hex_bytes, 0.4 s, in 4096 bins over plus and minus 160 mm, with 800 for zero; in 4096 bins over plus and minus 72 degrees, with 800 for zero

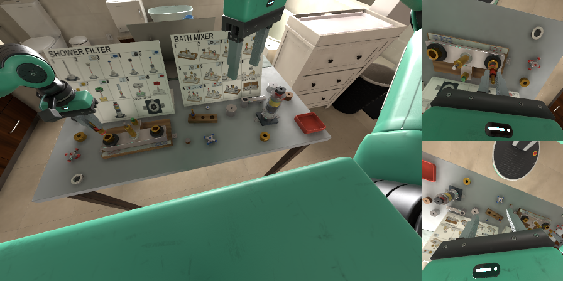R 74 175 306, 0 100 -1, -73 0 -69, 65. L -397 381 299, 1 100 1, -97 1 -24, 15. Base. Camera 527, 0 85 53, 100 0 0

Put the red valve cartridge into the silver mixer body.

7FE7FF80180080080068180681F8B0800800800FFF800800800
